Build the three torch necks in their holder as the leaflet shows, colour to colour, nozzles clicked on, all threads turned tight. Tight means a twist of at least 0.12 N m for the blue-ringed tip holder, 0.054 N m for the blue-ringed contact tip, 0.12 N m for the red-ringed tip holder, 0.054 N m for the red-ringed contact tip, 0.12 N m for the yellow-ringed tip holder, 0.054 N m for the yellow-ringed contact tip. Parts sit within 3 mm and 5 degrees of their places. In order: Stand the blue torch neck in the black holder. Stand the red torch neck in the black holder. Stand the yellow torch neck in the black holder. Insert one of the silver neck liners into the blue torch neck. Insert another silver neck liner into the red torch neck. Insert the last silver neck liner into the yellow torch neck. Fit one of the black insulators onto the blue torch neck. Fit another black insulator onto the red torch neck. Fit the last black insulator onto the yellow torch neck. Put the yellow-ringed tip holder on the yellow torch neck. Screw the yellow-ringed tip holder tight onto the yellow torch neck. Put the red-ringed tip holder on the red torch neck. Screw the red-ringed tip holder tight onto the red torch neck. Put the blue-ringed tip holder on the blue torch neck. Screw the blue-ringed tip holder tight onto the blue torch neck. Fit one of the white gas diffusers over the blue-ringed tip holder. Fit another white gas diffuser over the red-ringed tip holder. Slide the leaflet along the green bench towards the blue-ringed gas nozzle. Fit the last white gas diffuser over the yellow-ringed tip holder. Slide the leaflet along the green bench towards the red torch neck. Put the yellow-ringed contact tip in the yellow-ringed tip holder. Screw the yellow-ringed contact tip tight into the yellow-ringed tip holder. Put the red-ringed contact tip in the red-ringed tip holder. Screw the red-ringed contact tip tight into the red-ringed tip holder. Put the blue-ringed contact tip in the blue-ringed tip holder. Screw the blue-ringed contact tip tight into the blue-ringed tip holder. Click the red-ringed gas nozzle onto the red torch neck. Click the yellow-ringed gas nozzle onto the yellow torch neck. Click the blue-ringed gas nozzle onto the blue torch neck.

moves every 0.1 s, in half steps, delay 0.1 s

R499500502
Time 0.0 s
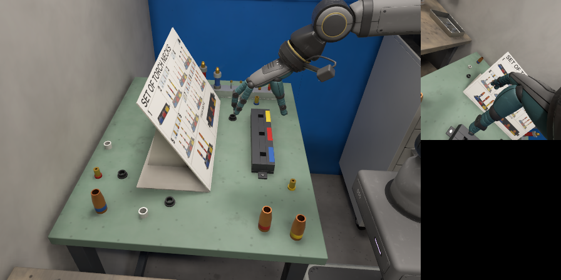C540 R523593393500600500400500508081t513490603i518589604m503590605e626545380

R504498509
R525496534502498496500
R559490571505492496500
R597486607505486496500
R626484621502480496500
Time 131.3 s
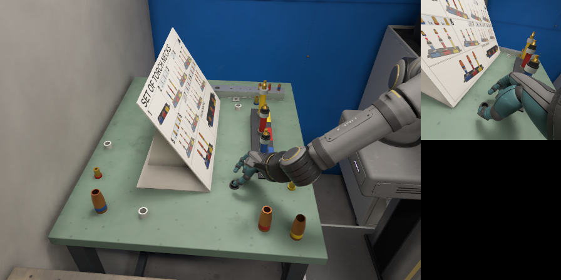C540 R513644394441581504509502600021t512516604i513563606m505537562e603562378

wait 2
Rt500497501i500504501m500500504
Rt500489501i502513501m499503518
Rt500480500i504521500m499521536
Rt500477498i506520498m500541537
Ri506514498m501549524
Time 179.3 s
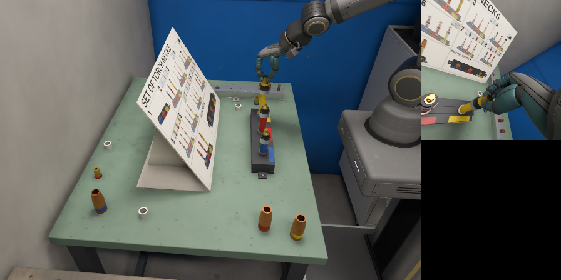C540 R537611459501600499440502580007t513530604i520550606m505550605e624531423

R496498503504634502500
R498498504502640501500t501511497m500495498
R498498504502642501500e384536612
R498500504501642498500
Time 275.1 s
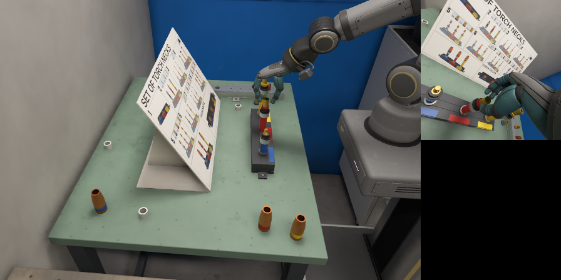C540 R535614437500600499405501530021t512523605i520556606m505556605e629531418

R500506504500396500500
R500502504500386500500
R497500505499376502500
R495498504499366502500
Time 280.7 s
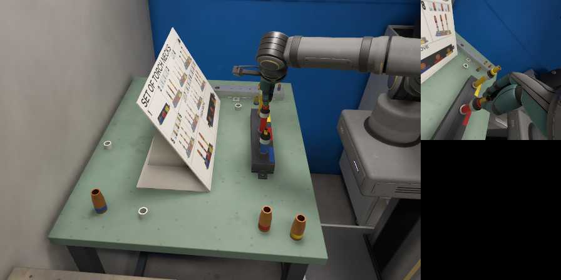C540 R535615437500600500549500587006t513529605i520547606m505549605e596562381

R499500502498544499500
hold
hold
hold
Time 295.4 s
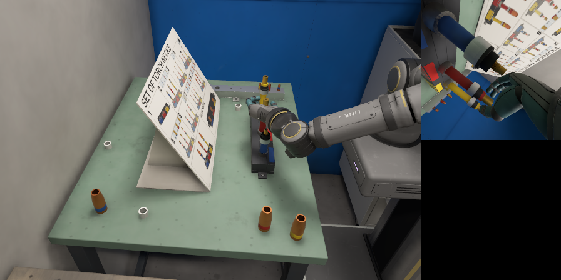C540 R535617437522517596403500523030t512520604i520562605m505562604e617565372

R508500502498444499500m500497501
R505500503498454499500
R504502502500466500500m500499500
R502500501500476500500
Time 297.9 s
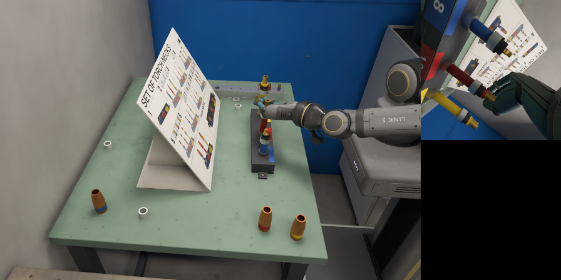C540 R535617438484517597401500484000t512533602i520545605m504541602e634573369

R491502470500522500500t506533479i495478489m499486491
R486502472500548500500
R480502473498568499500
R478502474499576497500
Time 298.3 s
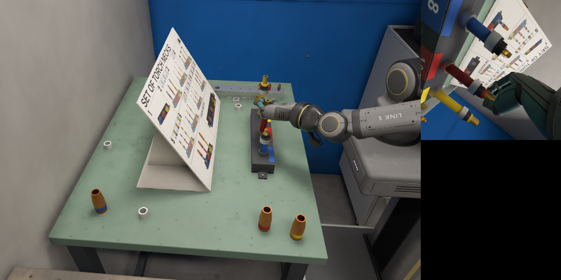C540 R535617438505517598400499505000t512532603i520545605m505540603e624566371

R475502475497578496500
R473502478499578497500t507536477
R470502479498578499500e369534527
R468504483498574499500
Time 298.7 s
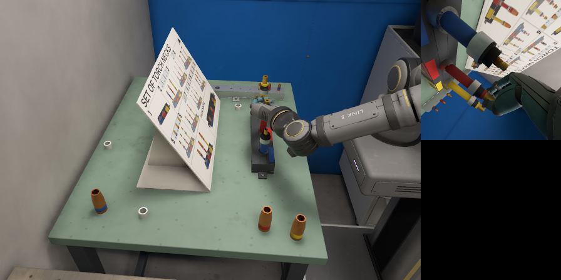C540 R535617438548517586412499548000t512532603i520544605m505539603e603568374

R474504481498554499500
hold
hold
hold
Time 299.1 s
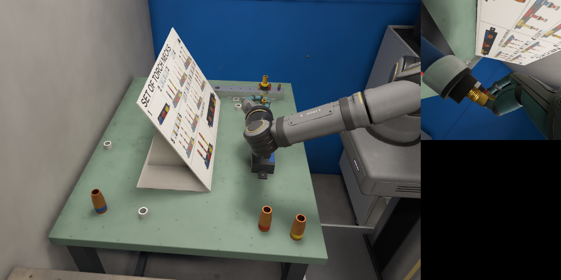C540 R535617438567517573426500568000t511533603i520545606m505540603e592572378

hold
R491504488t505527486i496483492m499490493
R497504496t502510496i499494498m500496498
R499502497t500499500i500501500m500501500
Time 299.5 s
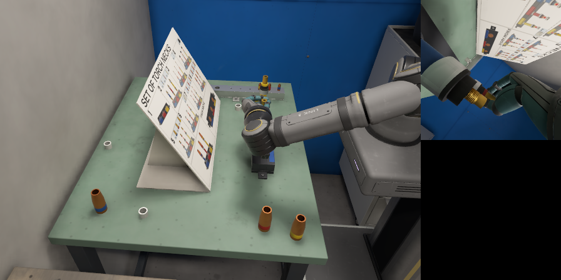C540 R535617438566517573426500567000t511532603i520545606m505540603e593571378

Rt500499500
Rt500499500i499502500m500502500
Rt500498499i499501499m500502499
Rt501494500i500506499m500507500
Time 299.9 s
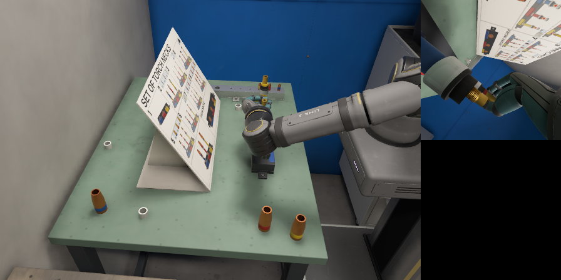C540 R535617437566517573426500567003t511530603i519549606m505543604e593571377

R498502499t501488501i500513499m500516500
Ri500514499m500518501
Rt501494501i500509499m500513501
Rt501499501i501501500m500503501
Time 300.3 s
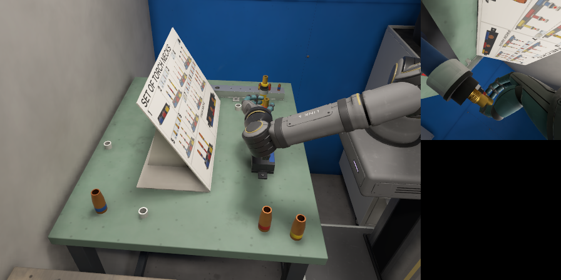C540 R535617437566517573426500567030t512519604i519562604m505562605e593571378

Ri501497501m500498501
R499488502
R499466502
R500440513494496503500
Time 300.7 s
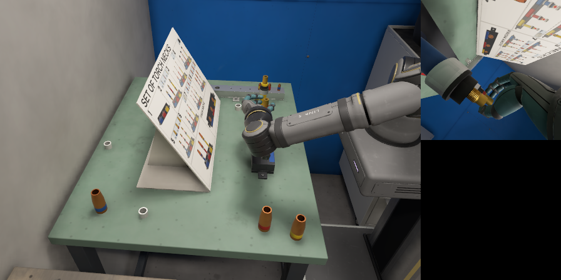C540 R535614437566517573426500567026t512520605i520559606m505559605e593571378

R502418533484486512500
R507416558470474522500e570390538
R511430581455460532500e597364564
R514454596441450536500
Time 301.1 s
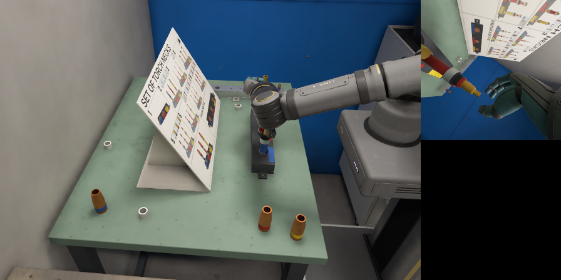C540 R535603444555534577419500558026t512520605i520559606m505559605e603555383

R513476602433446536500
R514498601429446530500e601396628
R512514595430448524500e580428616
R512520591433452518500e559452609
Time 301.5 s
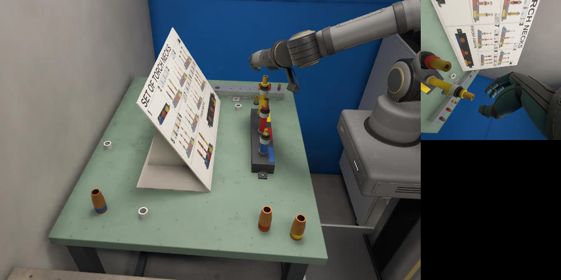C540 R536602460522570567405501530026t512520605i520559606m505559605e620536402

R508520582440458513500e538464610
R505522575449464511500e521472612
R505526571456468506500e505480608
R506532569458470502500
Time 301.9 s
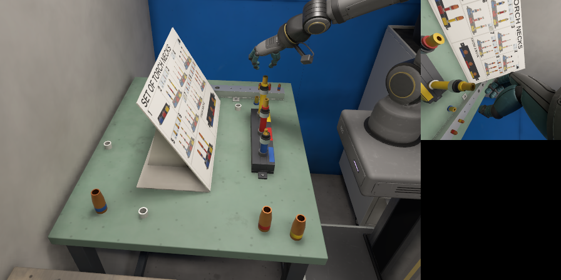C540 R537606471504590544400501507026t512520605i520559606m505559605e625531421

R506542569457470499500
R503554570454468497500
R500566571453466499500
R498580570455466498500
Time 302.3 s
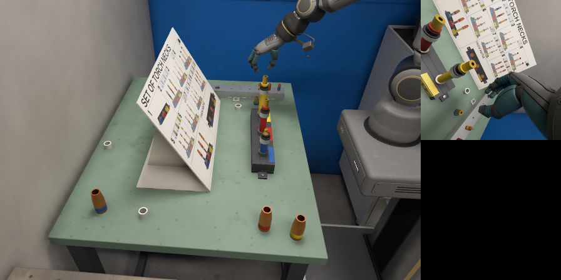C540 R538615482500598519401503489026t512520605i520559606m505559605e617531436

R498592563462472498500
R499598547474480497500
R501592532483488498500
R502580517
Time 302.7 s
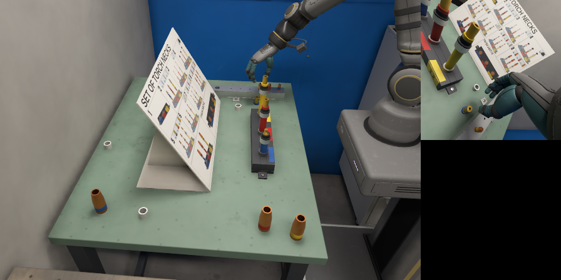C540 R538632490501600500403501475026t512520605i520559606m505559605e603537450

R501564507
R501548503
R500532500
hold
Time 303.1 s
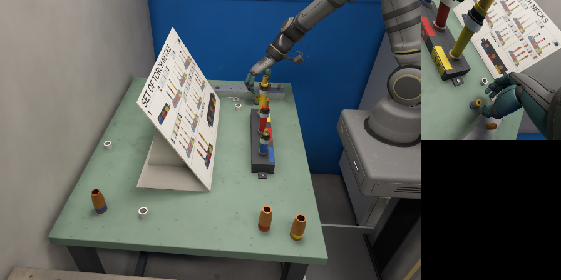C540 R538640491501600500403500475026t512520605i520559606m505559605e599541455

hold
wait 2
R499500502500498500500
hold
hold
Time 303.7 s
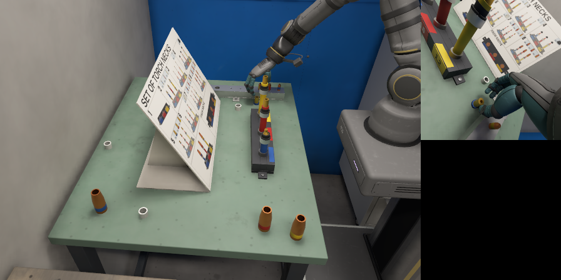C540 R538641491500600500403500474026t512520605i520559606m505559605e599541456

hold
hold
hold
R499500497
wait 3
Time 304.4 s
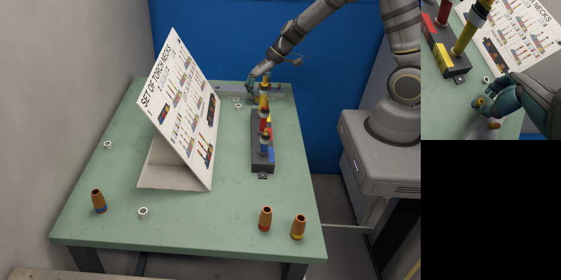C540 R538641491500600500403500474026t512520605i520559606m505559605e599541456

hold
R498516499500502500500
R499530497
R499536497
R498530499
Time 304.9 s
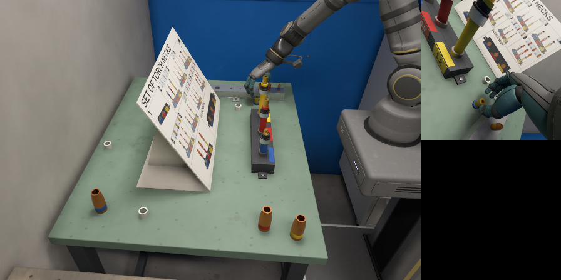C540 R538644490500600500403500475026t512520605i520559606m505559605e597542457

R498520499
hold
hold
hold
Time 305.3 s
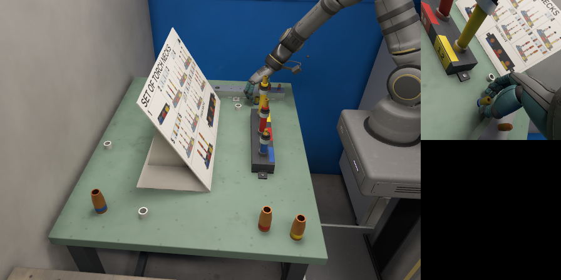C540 R538647490500600500403500475026t512520605i520559606m505559605e597543458

hold
Rt500506500i500494500m500495500
hold
Ri500494500m500494500
Rt500505500i500494500m500494500
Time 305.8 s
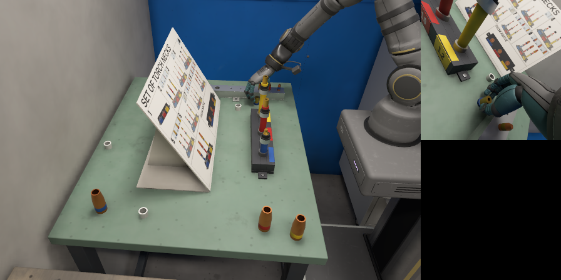C540 R538647490500600500403500475016t513525605i520553606m505554606e597543458

Rt500505500i500494500m500494500
Rt500505500i500493500m500494500
Rt500501499i500493499m500499499
Rt500504499i499497499m500498499
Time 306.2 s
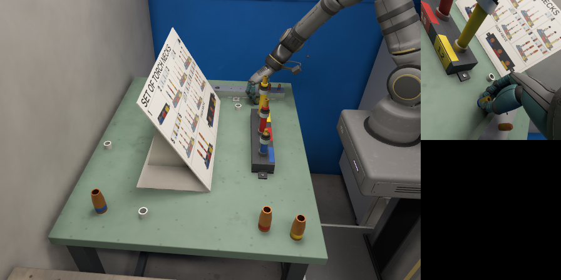C540 R538647490500600500403500475008t513527605i521547606m505550606e597543458

Rt501508497m500497498
Rt501508498
R500488500t501507498m500498499
R500466500t501505499i499497499
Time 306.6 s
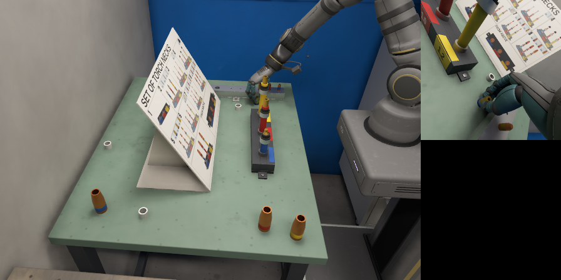C540 R538646490500600500403500475008t512529605i520548606m505550606e597543458

R499430497500498500500
R499394490502496501500
R497366476499486502500
R496348461500472500500
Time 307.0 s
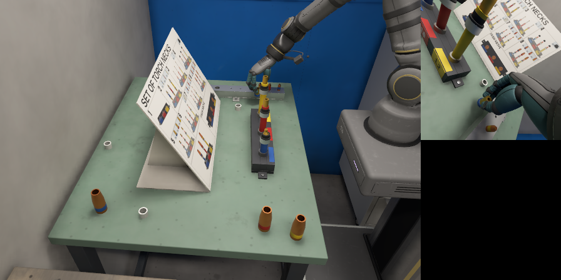C540 R538632489500600500404500473008t512529605i520548606m505550605e602538451

R495348443498454499500t501506499m500497499
R495356426500438500500t501507498
R496374411498422499500
R494394401498410499500
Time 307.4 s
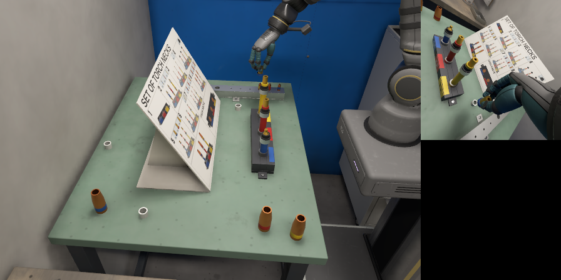C540 R537606476499600500420500440007t513529605i520548606m505550606e609533443

R494416394499402497500i499496498
R493434391498400499500
R492450389498396499500
R492464389498396499500
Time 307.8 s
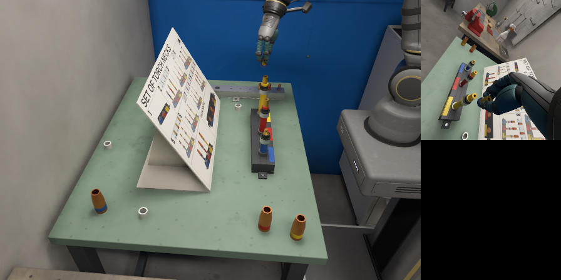C540 R536595458500600500465500406007t513529605i520548605m505550606e607533442

R492478389498394499500
R493490387498394499500
R493502387498394499500t501505498i499497499
R491514386500396500500t501506498
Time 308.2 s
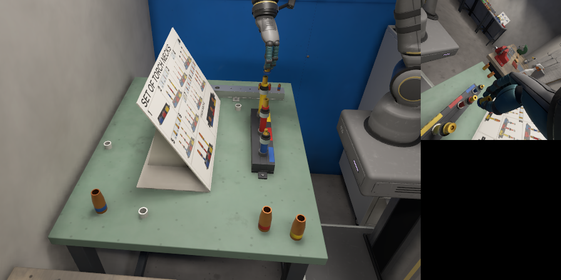C540 R535593440500600500525500403007t513529604i520548605m505550606e600536441

R491528391500400500500
R493540396500408500500
R495554409498420499500
R496564423498434499500
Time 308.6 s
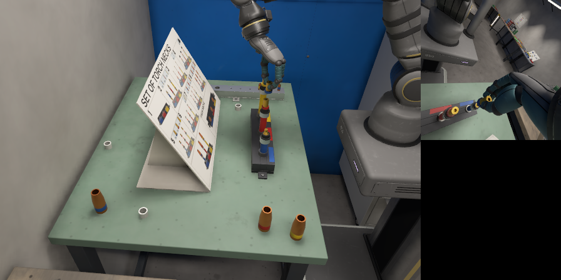C540 R533600423500600500570500429007t513529604i520548605m505550606e591540438

R496570441498452499500
R497568460499470502500
R499560477
R501548489499494502500
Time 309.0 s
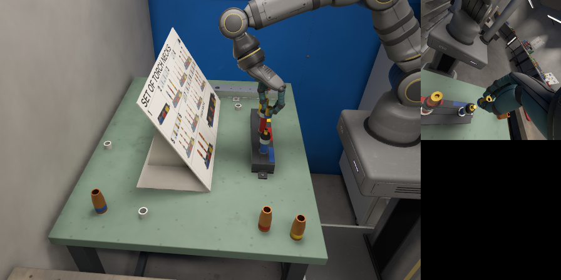C540 R533611416500600500582500442007t513529604i520548605m505550606e585544436

R499532497500498500500
R500516500t500505499
hold
hold
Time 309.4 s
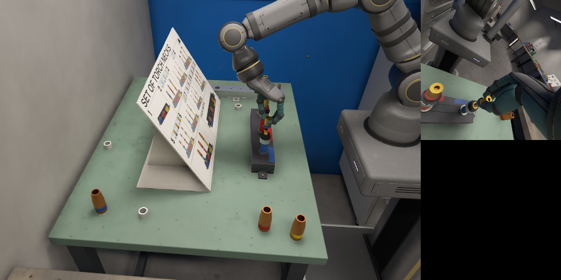C540 R533614415500600500582500443008t512528605i520548605m505550606e584544436

Rt501505499
R499500502
hold
hold
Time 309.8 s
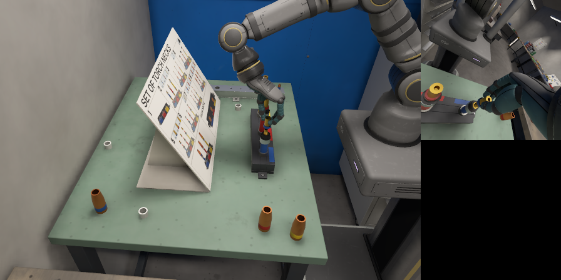C540 R533614415500600500582500443008t512528605i520548605m505550606e584544436

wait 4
R501498503
hold
hold
R502506501
R501512498
R501516498i500498500
R500514500
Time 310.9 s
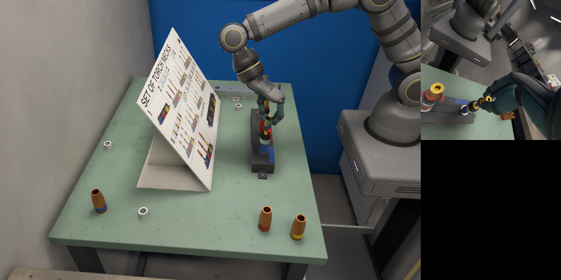C540 R533616415500600500582499443008t512528605i520548606m505550606e583545436

R499512502
R499512502
R499514502
R499516502t501506499i499496499
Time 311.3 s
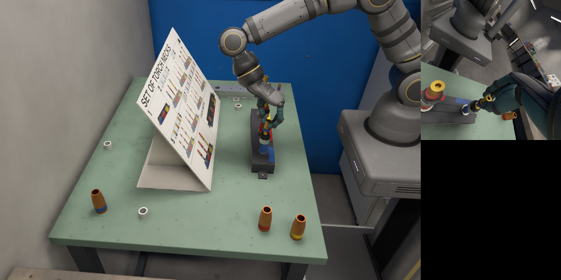C540 R533618415500600500582500443008t513529605i521549606m505549605e583545436

Rt501506498
Rt501507498m500497499
R500506500
hold
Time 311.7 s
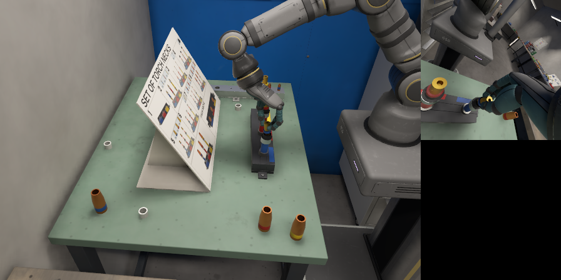C540 R533619415500600500582500443008t512528605i520547606m505549605e582545437

hold
hold
hold
R501500503500544500500
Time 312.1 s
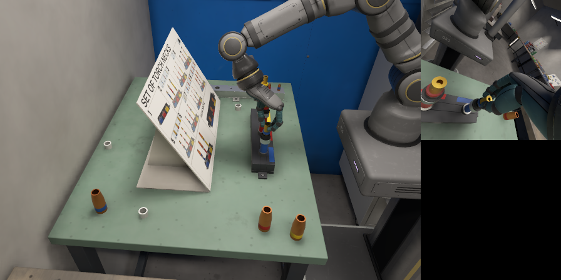C540 R533619415500600500582500443008t513528605i520548606m505549605e582546436

R501500503500588500500
R501500503500626500500
R502500501500638500500
R500500500500640500500
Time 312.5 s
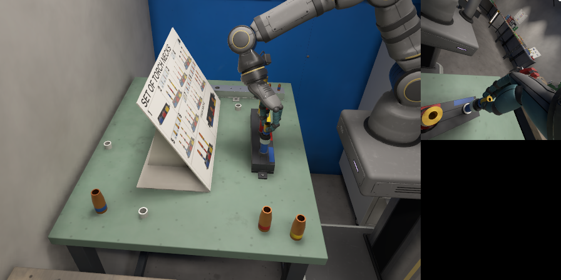C540 R533620415500600500528500404008t512528605i520547606m505550606e591539438

R500500500498642499500
R499500502498640499500
R499500502499642502500
R499500502500640500500
